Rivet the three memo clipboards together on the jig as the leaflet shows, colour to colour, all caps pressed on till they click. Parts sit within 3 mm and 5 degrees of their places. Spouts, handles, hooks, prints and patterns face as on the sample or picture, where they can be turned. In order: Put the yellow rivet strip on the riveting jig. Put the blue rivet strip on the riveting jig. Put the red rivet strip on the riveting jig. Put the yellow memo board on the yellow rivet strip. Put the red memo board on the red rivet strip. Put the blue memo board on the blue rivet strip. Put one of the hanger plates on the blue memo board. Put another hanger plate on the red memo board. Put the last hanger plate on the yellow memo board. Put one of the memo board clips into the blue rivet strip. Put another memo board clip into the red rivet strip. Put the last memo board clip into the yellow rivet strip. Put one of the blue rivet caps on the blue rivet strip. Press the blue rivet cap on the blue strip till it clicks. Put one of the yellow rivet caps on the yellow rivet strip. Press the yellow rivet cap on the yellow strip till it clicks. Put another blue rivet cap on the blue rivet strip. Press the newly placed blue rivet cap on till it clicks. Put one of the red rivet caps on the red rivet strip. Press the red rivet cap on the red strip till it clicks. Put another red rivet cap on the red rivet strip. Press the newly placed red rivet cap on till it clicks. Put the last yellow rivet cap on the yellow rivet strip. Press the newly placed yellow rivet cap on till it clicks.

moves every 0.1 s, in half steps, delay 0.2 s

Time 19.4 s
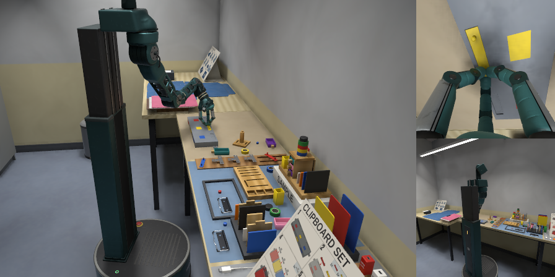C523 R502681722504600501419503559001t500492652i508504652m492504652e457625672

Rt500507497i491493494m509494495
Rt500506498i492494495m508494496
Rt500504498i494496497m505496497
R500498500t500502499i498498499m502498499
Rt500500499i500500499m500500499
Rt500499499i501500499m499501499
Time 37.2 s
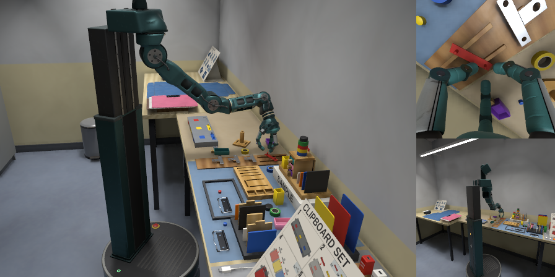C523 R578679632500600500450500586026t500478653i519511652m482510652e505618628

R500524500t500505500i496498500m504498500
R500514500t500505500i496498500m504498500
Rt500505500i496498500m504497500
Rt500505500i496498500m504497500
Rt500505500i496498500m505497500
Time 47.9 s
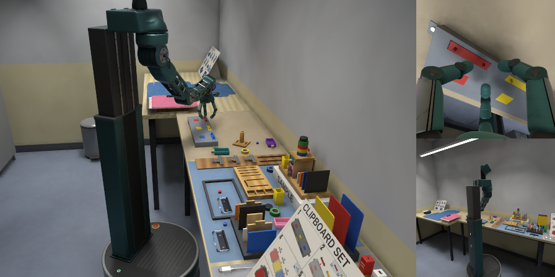C523 R502670737501600500527500404048t500468652i528516652m472516652e474621663

R540414453499466502500
R542414454499464502500
R538420456497466500500
R535430461497470500500
R525450471499478502500
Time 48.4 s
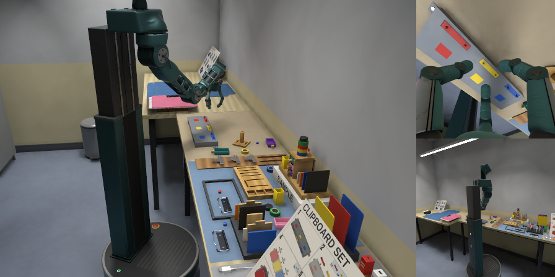C523 R512648725501600500554500416048t500468652i528516652m472516652e484616662

R515466481499486502500
R507482490
hold
R500500500500500500500
R500500500
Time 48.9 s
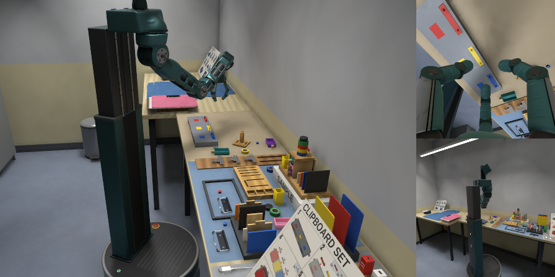C523 R515640721500600500564500423048t500468652i528516652m472516652e489612662

hold
B500500496
B500500489
B500500478
R501500498 B500500468
B500500459
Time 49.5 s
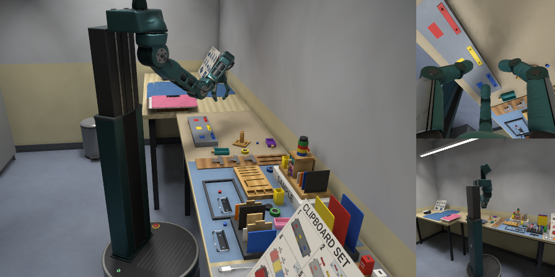C523 R517640719500600500562500422048t500468652i528516652m472516652e490612660

B500500451
R501500498 B500500443
B500500436
B500500430
R501498498 B499500425
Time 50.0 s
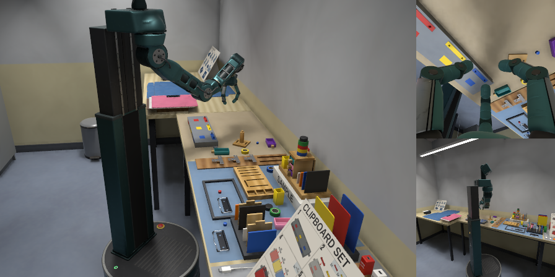C523 R534640702500600500548500412048t500468652i528516652m472516652e497612648

B499500420
B499500417
B500500415
B500500415
B500500416
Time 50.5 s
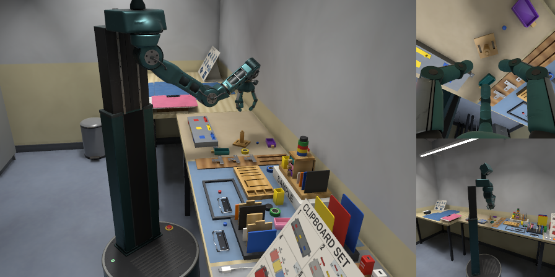C523 R555640664500600500519500402048t500468652i528516652m472516652e503612626

B499500418
B499500420
B499500424
B500500429
B500500435
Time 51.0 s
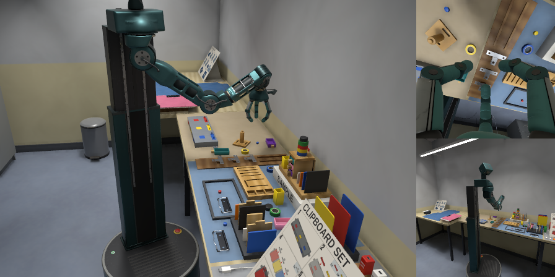C523 R563640628500600500492500400048t500468652i528516652m472516652e502612603

B500500442
B499500451
R499500503 B499500459
B500500468
B500500477
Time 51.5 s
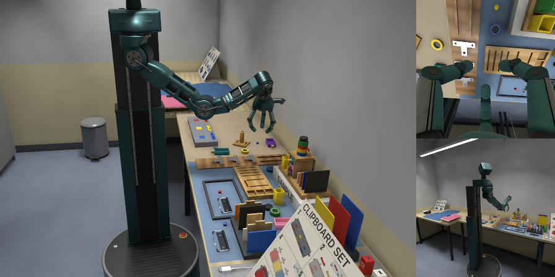C523 R562640599500600500471500404048t500468652i528516652m472516652e498612588

R501500502 B500500488
B501500496
B507500500
B515500501
B524500502
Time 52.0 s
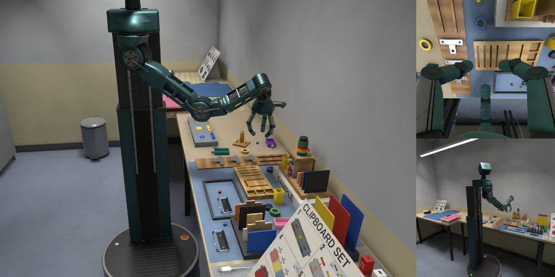C523 R561640591500600500465499406048t500468652i528516652m472516652e497612584

B533500503
B541500503
B548500503
B554500502
B560500502
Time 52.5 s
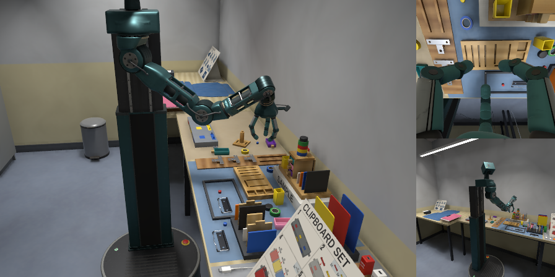C523 R563640575500600500465499406048t500468652i528516652m472516652e500612567

B565500502
B569500501
B572500501
B573500501
B574500501
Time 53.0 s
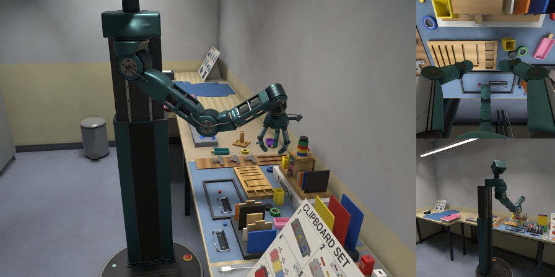C523 R569640543500600500465500406048t500468652i528516652m472516652e506612533

B573500501
R500500500 B571500501
B569500501
B565500500
B560500500
